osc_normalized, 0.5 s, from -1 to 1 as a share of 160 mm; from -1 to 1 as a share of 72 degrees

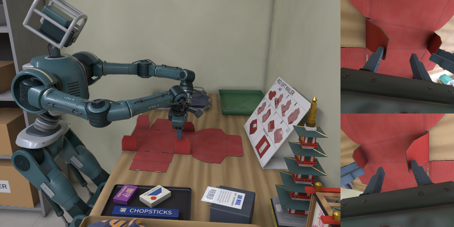R 604 -49 85, -2 42 -91, 3 -90 -42, 60. L 599 87 86, 2 -42 -91, 4 -91 42, 60. Base. Camera 808 -1247 617, -19 92 -35, 98 20 -1

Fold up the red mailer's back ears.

[-0.003, 0.099, -0.278, -0.049, -0.005, 0.001, -0.09, 0.009, -0.104, -0.281, 0.047, 0.002, -0.001, -0.09, 0.000, 0.000, 0.000]
